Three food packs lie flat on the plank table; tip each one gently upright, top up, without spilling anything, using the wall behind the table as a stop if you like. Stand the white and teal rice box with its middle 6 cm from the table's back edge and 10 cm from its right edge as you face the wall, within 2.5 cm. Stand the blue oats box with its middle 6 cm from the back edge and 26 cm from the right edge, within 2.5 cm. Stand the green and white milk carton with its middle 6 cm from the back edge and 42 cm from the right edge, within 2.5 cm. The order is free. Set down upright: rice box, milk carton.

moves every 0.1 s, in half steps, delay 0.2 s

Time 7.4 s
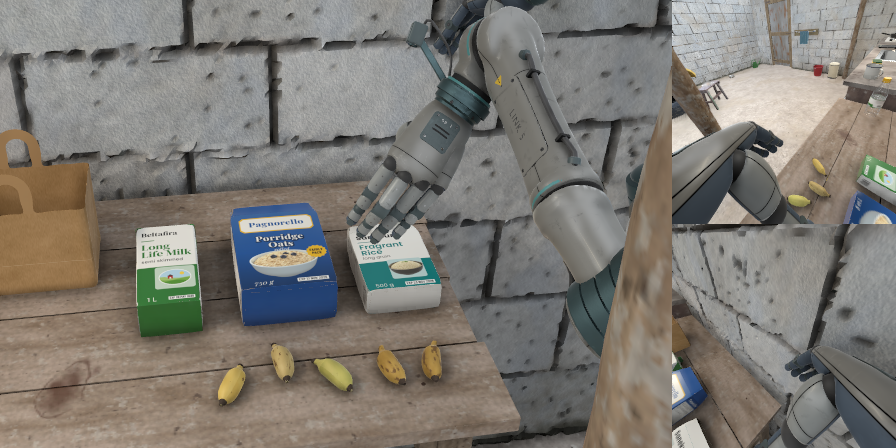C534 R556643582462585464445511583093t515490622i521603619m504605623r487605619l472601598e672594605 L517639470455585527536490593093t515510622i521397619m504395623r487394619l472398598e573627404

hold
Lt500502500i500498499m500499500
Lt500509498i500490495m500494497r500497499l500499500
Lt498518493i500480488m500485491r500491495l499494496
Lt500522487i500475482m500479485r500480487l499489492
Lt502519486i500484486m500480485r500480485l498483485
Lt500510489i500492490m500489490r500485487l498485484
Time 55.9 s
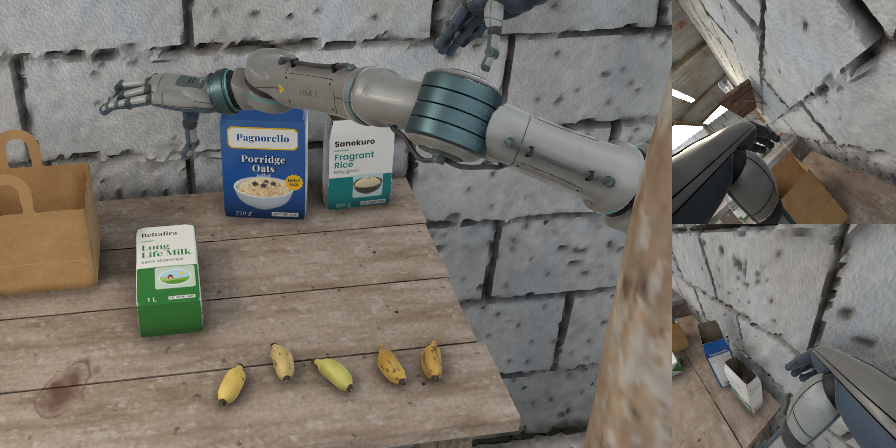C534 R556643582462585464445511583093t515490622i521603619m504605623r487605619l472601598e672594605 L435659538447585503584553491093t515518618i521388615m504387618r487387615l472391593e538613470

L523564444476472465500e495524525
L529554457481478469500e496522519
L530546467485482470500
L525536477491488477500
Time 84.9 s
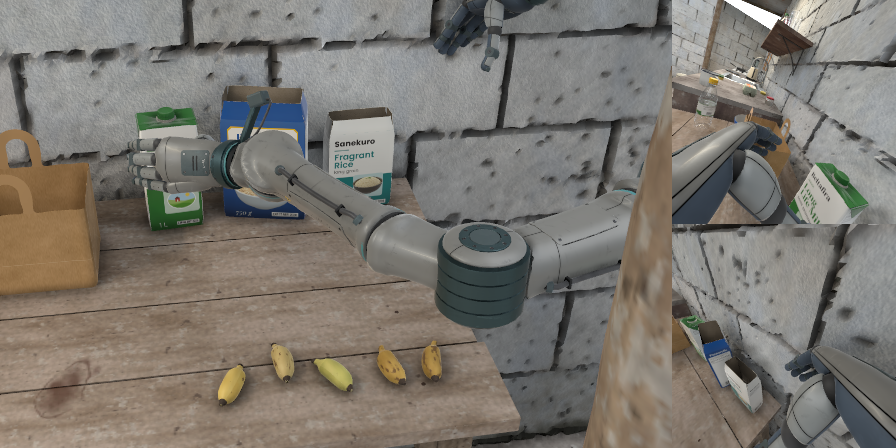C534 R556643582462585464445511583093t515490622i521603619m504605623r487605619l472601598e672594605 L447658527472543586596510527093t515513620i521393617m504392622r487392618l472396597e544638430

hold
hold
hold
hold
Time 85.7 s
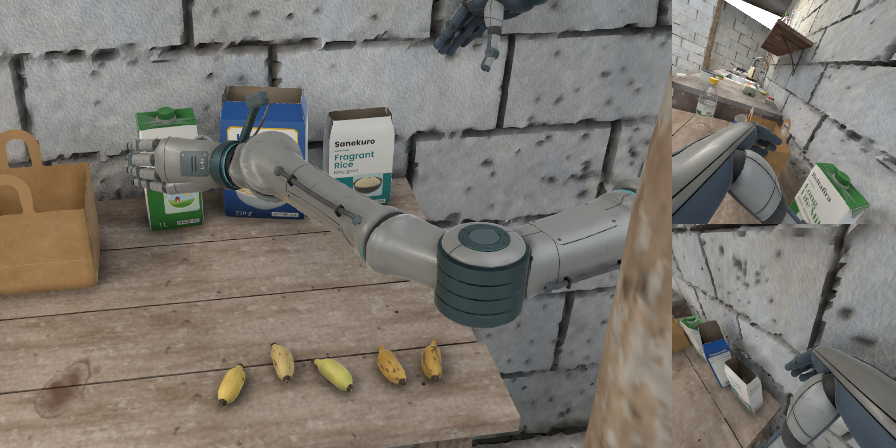C534 R556643582462585464445511583093t515490622i521603619m504605623r487605619l472601598e672594605 L447658527472543586596510527093t515513620i521393617m504392622r487392618l472396597e543638430

done
